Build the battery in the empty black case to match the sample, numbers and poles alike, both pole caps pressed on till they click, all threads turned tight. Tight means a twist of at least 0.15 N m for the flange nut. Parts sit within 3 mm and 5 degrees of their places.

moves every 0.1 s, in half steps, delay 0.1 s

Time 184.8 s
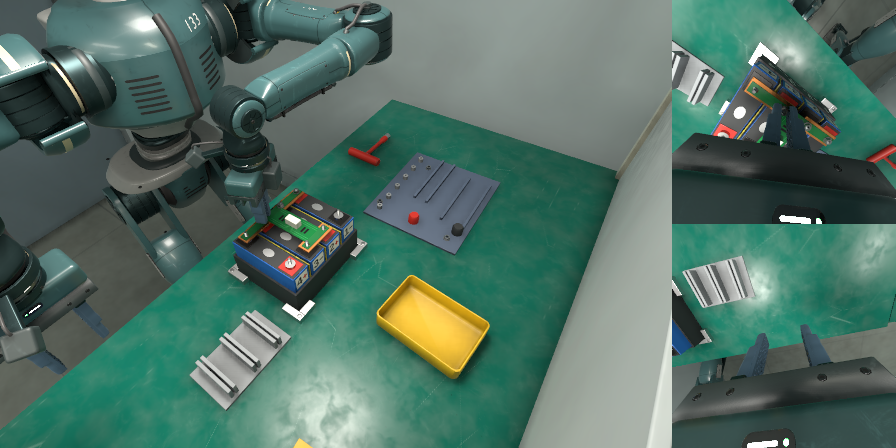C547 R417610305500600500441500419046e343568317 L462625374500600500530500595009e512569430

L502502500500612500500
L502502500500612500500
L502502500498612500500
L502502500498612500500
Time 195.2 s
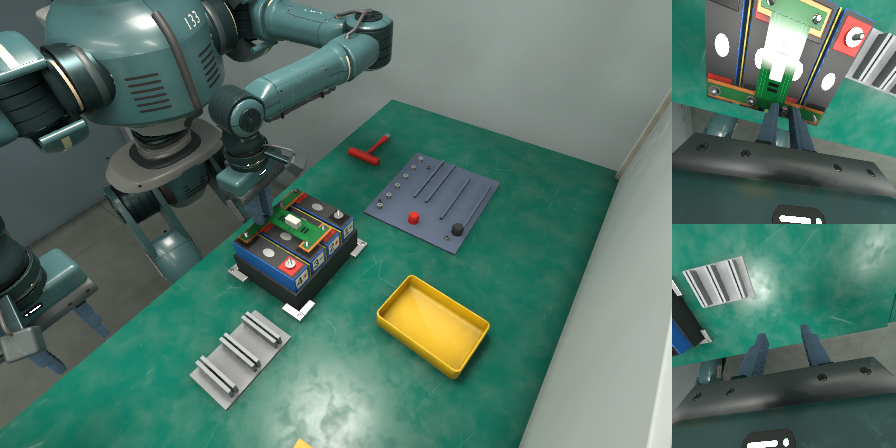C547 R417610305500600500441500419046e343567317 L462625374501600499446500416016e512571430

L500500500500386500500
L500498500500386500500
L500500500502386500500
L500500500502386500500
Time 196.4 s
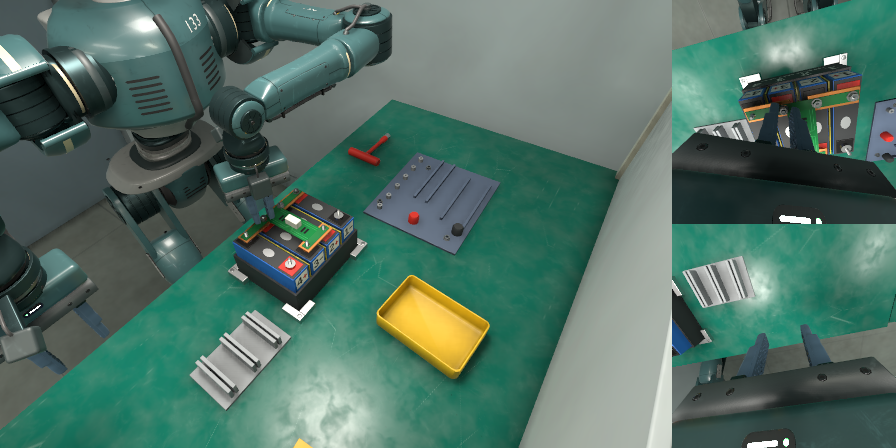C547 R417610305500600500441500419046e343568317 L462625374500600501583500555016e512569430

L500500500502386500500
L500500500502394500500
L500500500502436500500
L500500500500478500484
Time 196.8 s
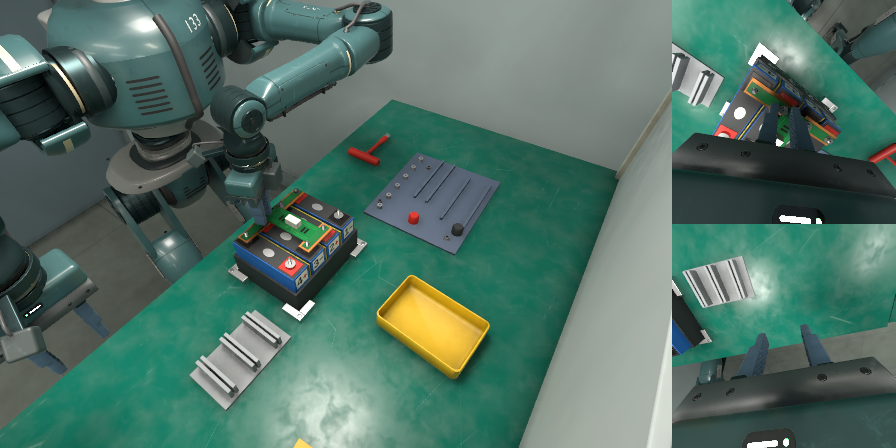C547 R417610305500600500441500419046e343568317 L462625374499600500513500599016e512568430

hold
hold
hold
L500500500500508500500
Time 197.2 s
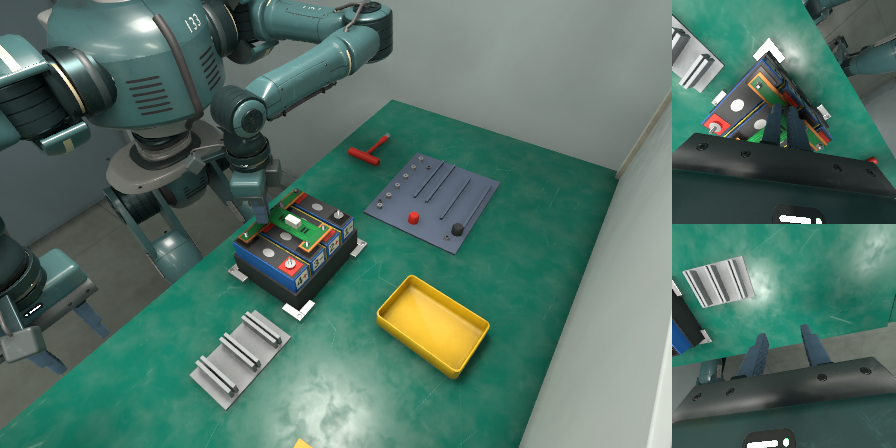C547 R417610305500600500441500419046e343568317 L462625374499600500503500600009e512568430

L500500500500548500500
L500500500500592500500
L500500500500610500500
L500500500498614500500
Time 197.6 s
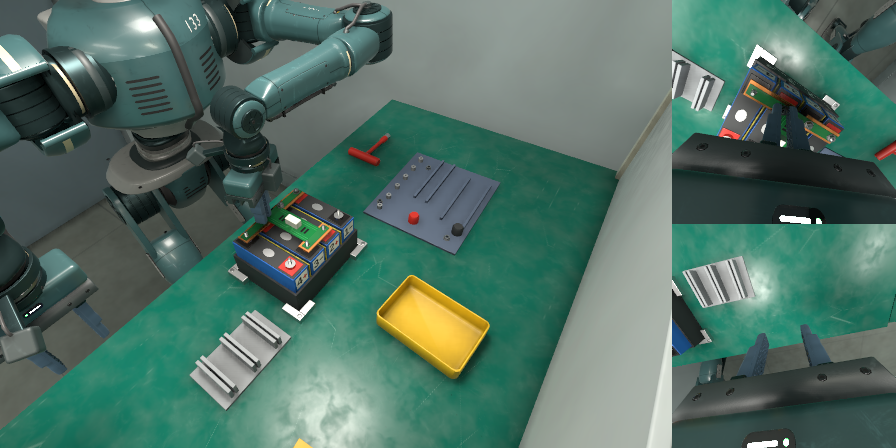C547 R417610305500600500441500419046e343568317 L462625374499600501538500593009e512569430

L500500500498614500500
L500500500498614500500
L500500500500614500500
L500500500500614500500
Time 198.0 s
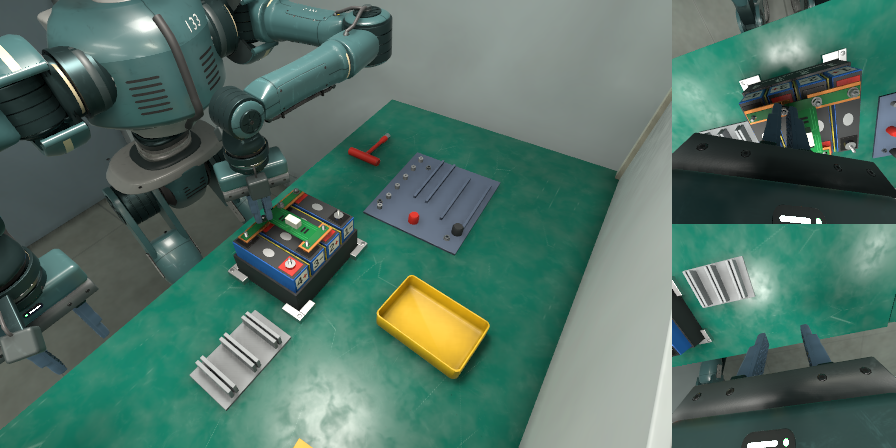C547 R417610305500600500441500419046e343568317 L462625374500600500595500530009e512570430

L500500500498614502500
L502500500498614502500
L502500500498614500500e500498500
L502500500498612500500
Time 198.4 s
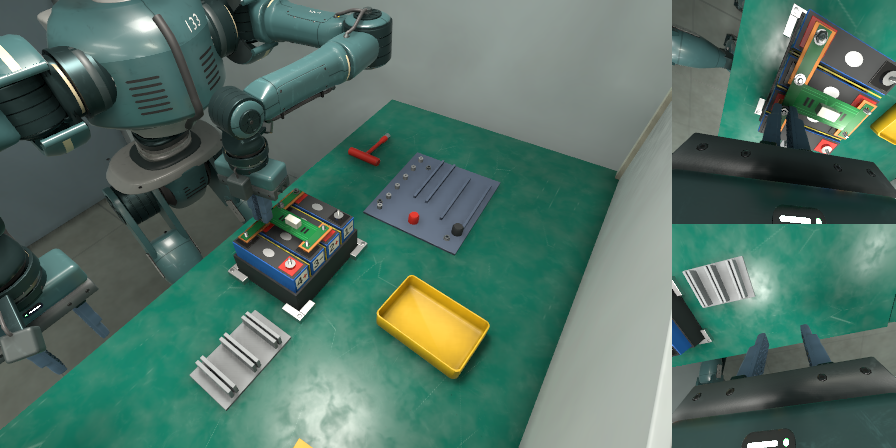C547 R417610305500600500441500419046e343568317 L462625374500600500584500446009e512571430

L502500500500614500500
L502500500500614500500
L502500500500614500500
L502500500498614500500
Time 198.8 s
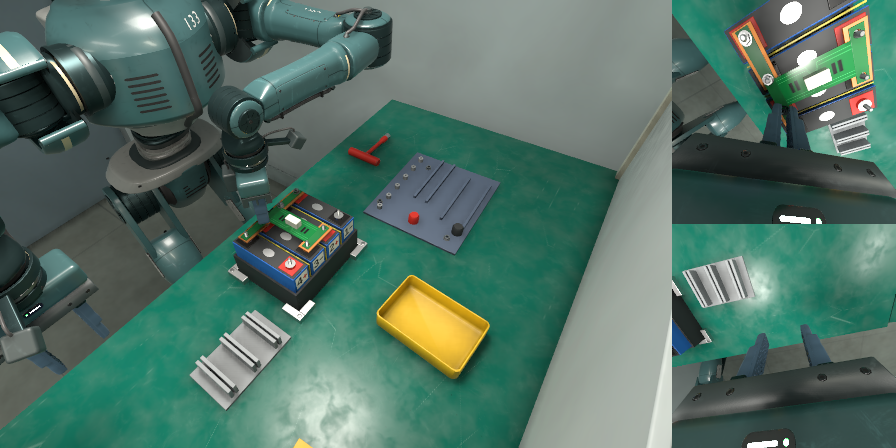C547 R417610305500600500441500419046e343568317 L462626374501600500514500401009e512571430

L502502500498614500500
L502502500500614500500
L502502500500614500500
L502502500500614500500
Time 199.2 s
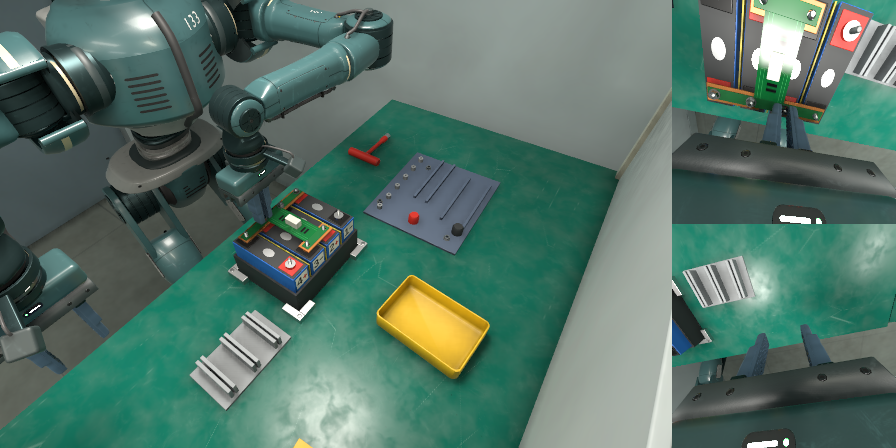C547 R417610305500600500441500419046e343567317 L462626374500600499441499419009e512571430

L500502500498614500500
L500502498498614500500
L500502498500614500500
L500502498500606500500
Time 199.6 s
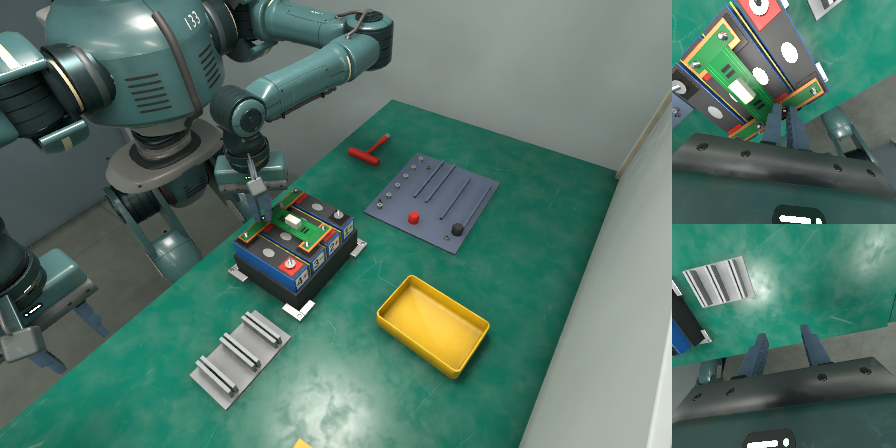C547 R417610305500600500441500419046e343567317 L462626374500600499400500493009e512572430

L500502500500564500500
L500502500500520500500
hold
L500502500500500502500
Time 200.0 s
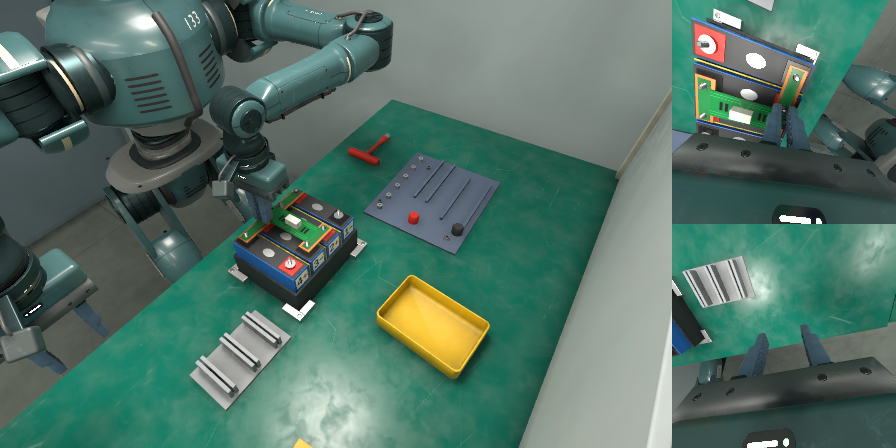C547 R417610305500600500441500419046e343568317 L462626374500600500414500552009e512572430

hold
hold
L500502500500500500510
L500502500500500500507
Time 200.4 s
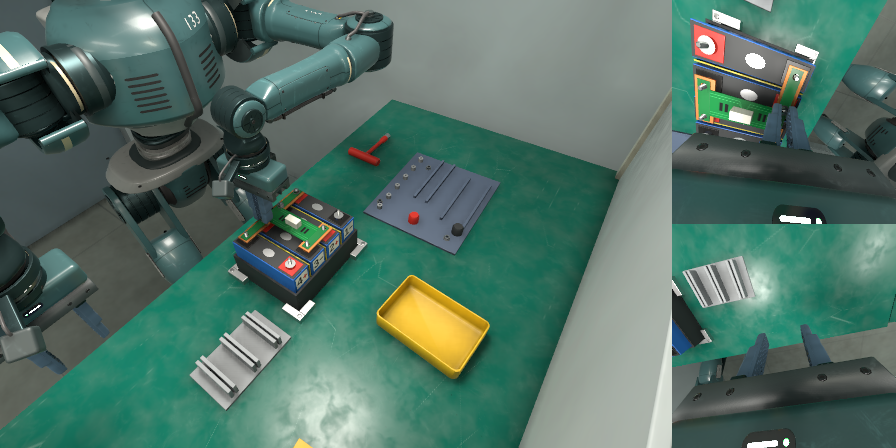C547 R417610305500600500441500419046e343568317 L462626374499600500415500552009e512572430

hold
hold
L500498500500490500500
L500498500500450500500
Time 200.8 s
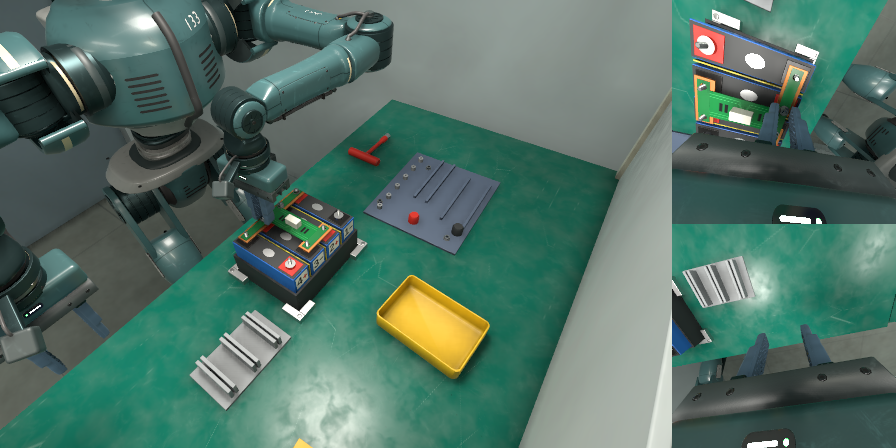C547 R417610305500600500441500419046e343568317 L462626374499600500415500552016e512572430

L500500500500408500500
L500500498500390500500
L500500500502388500500
L500500500502386500500
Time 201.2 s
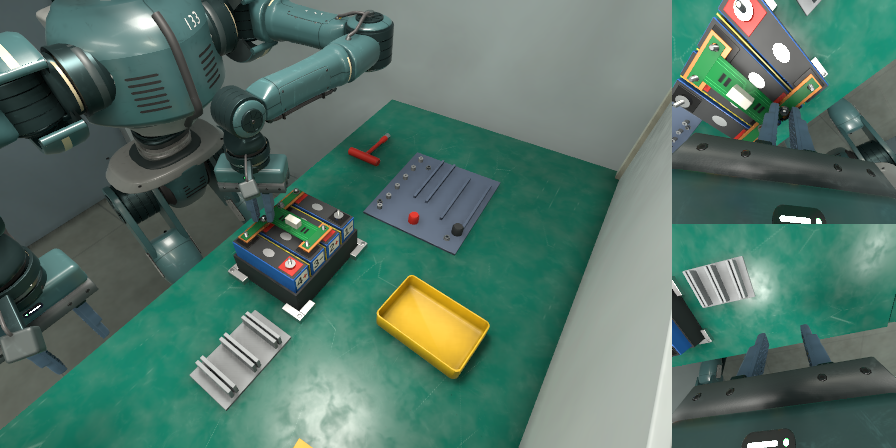C547 R417610305500600500441500419046e343568317 L462626374500600499400500496016e513572430

L500500500502386500500
L500500500500388500500e498492498
L500500500500386498500
L500500500502384500500
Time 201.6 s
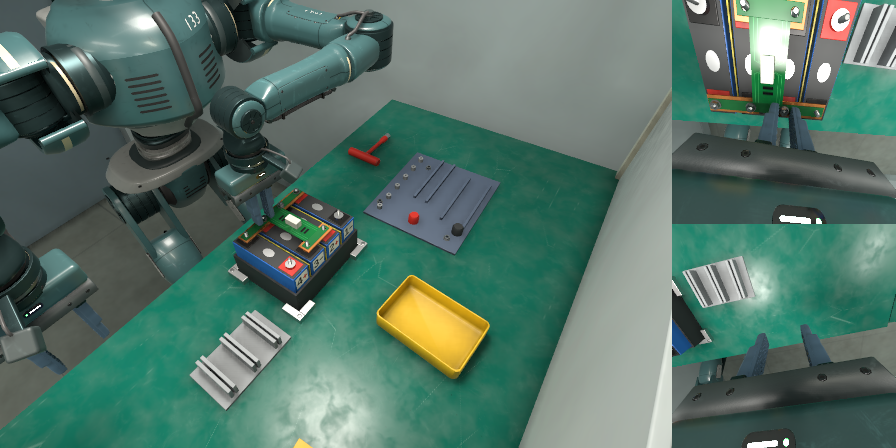C547 R417610305500600500441500419046e343568317 L462626374500600499430500429016e512571430

L500500500502386500500
L500500500500386500500
L500500500500388500500
L500500500500388500500
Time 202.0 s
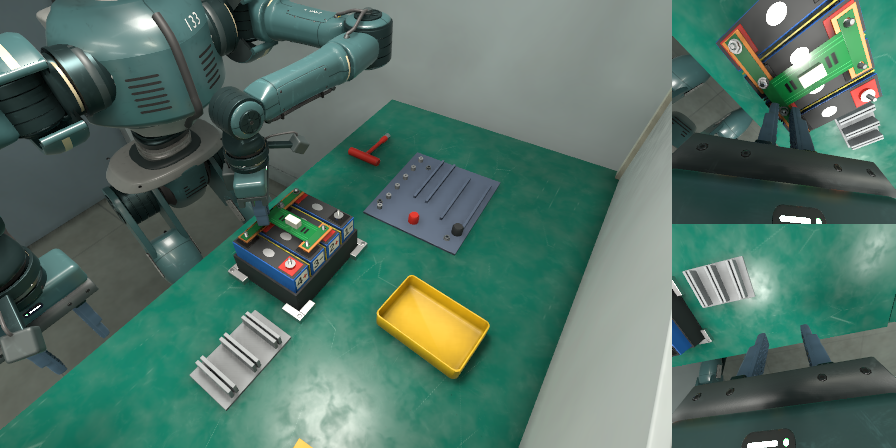C547 R417610305500600500441500419046e343568317 L462626374501600500510500401016e512571430

L500500500502386500500
L500500500502386500500
L500500500502386498500
L500500500500388498500
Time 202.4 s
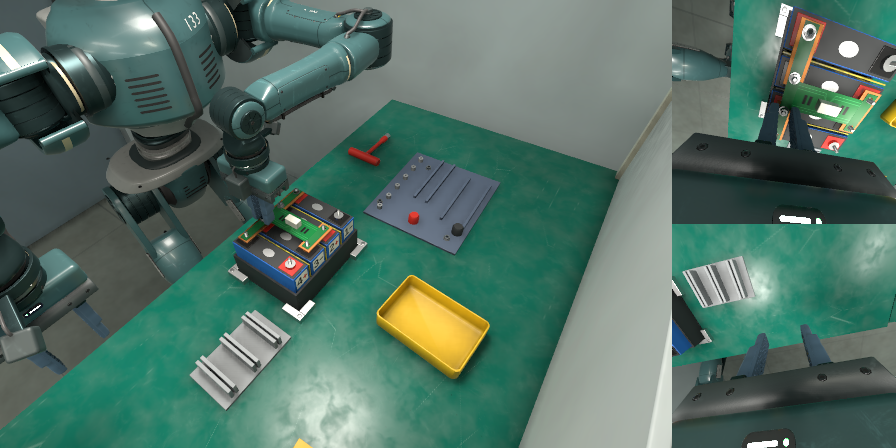C547 R417610305500600500441500419046e343568317 L462626374500600500583500444016e512571430

L500500500500388500500e502490504
L500500500500386500500
L500500500502386500500
L498500500502386500500
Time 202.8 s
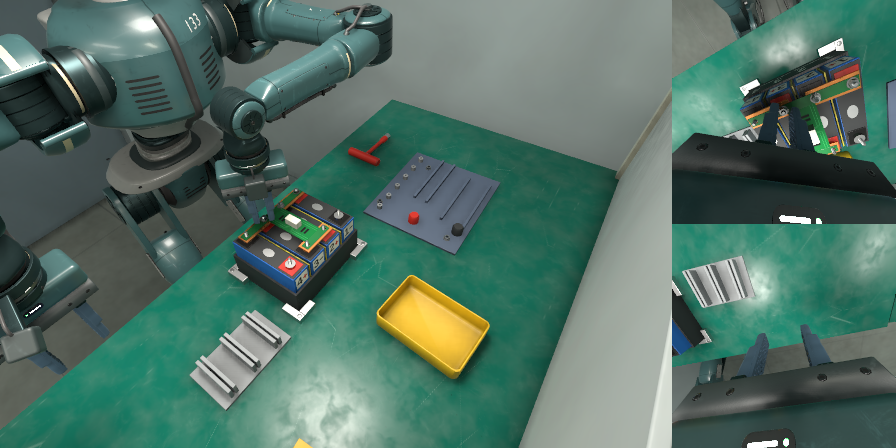C547 R417610305500600500441500419046e343568317 L462626374500600500596500527016e512569430

L500500500502386500500
L500500500502386500500
L500500500500394500500
L500500500500432500500
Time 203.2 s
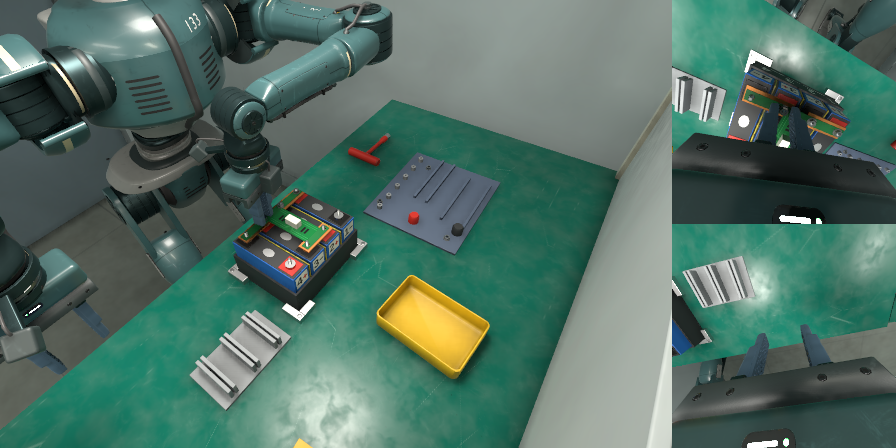C547 R417610305500600500441500419046e343568317 L462626374499600501532500595016e512568430

L500500500500478500484
hold
hold
hold
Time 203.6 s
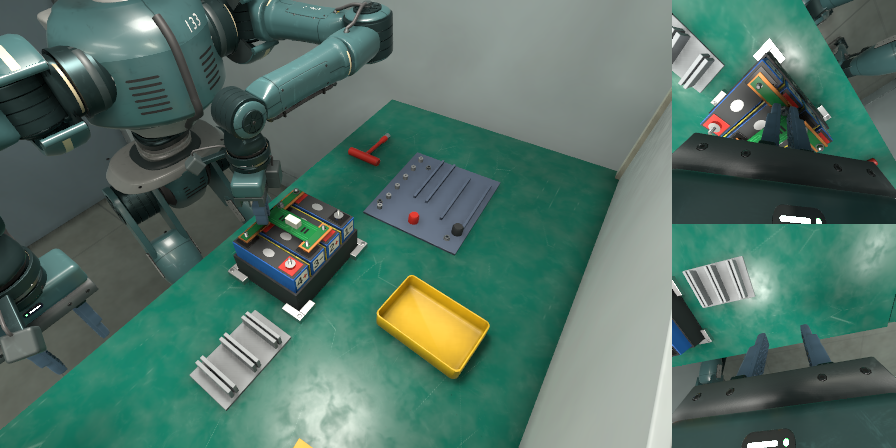C547 R417610305500600500441500419046e343568317 L462626374499600500502500600010e512568430

L500500500500508500500
L500500500500548500500
L500500500500592500500
L500500500500610500500
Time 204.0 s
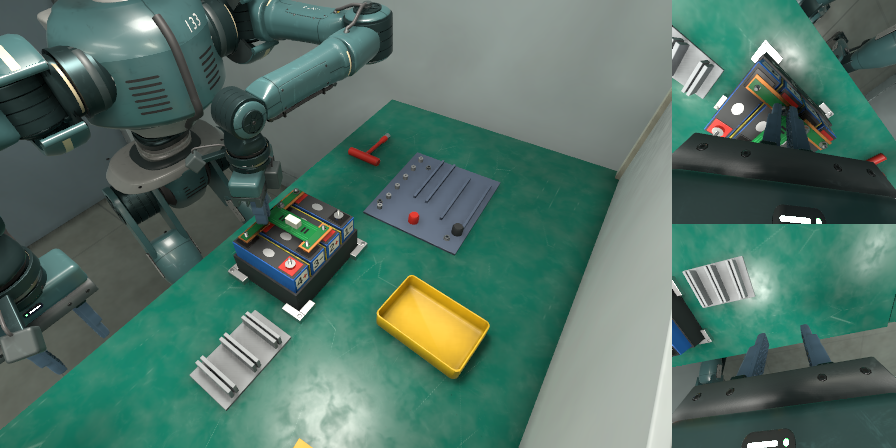C547 R417610305500600500441500419046e343568317 L462626374499600500518500598009e512568430

L500500500498614500500
L500500500498616500500
L500500500498614500500
L500500500498614500500
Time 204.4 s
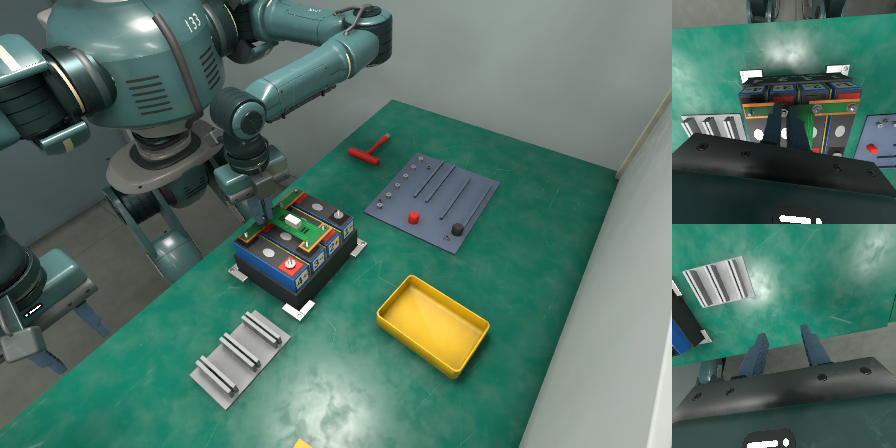C547 R417610305500600500441500419046e343568317 L462626374500600501586500551009e512570430

L500500500498614500500
L500500500500614500500
L500500500500616500500
L500500500498614502500
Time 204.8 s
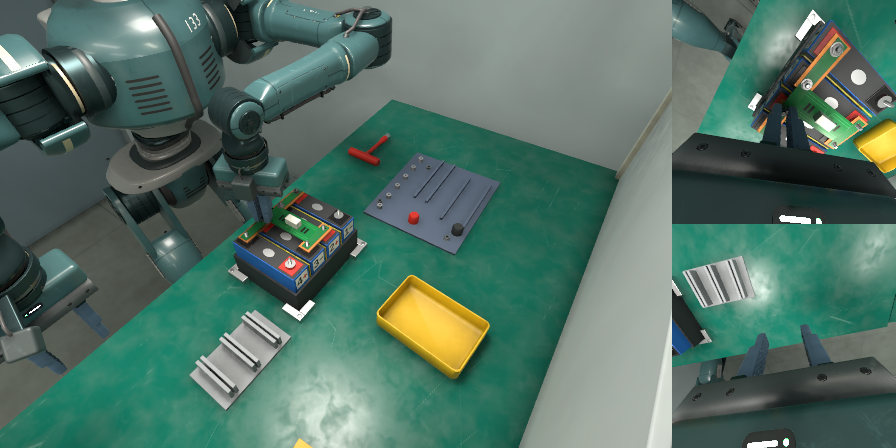C547 R417610305500600500441500419046e343568317 L462626374501600501594499467009e512570429

L500500500498614502500
L502500500500614500500
L502500500500614500500
L502500500500614502500
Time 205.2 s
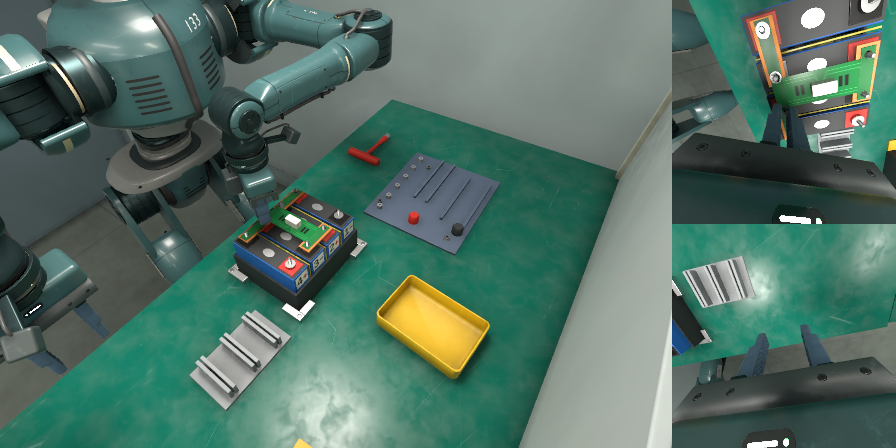C547 R417610305500600500441500419046e343568317 L462626374501600500535499406009e512571430

L500500500498614502500
L500500500498614500500
L500500500500616500500
L500500500500614500500e500494500
